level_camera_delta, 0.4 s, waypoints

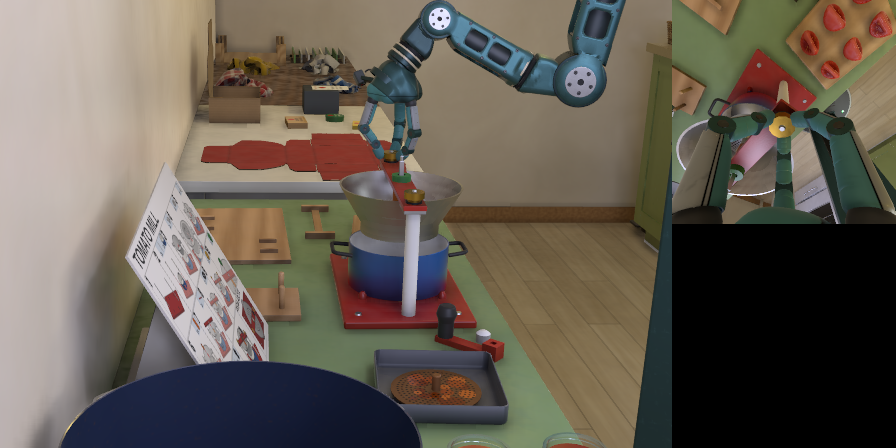R 110 379 1677, -1 100 0, 98 1 22, 23, tips 0 -21 152, 15 9 150, -18 10 151. Base. Camera 1356, 1 30 96, 100 -2 0

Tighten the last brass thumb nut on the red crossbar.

R499500498500504500477t500512495i487493493m515492493 B500500500
